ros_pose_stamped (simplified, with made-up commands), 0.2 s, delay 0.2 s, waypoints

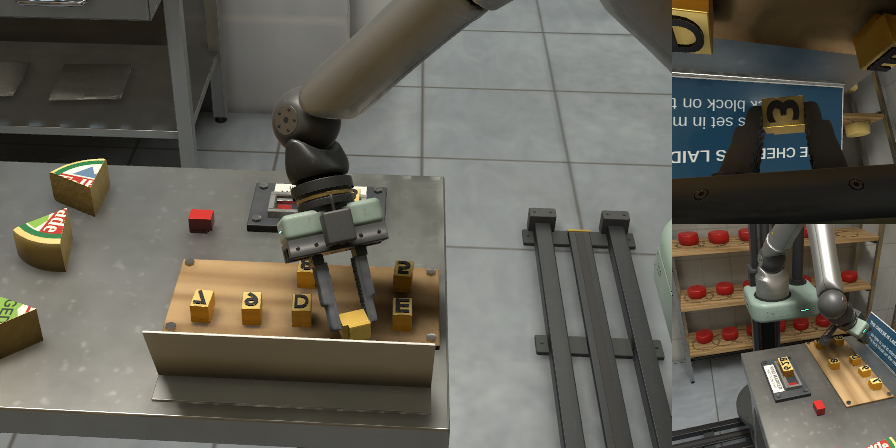R 519 172 921, -27 64 -72, -93 -36 3, 29. Camera 470 1041 1683, 6 -80 -59, -100 -7 -1
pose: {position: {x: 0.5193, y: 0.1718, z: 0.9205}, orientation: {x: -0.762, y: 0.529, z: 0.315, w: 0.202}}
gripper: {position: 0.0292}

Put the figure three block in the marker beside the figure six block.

pose: {position: {x: 0.5306, y: 0.1263, z: 0.9274}, orientation: {x: -0.693, y: 0.666, z: 0.274, w: 0.019}}
gripper: {position: 0.0203}
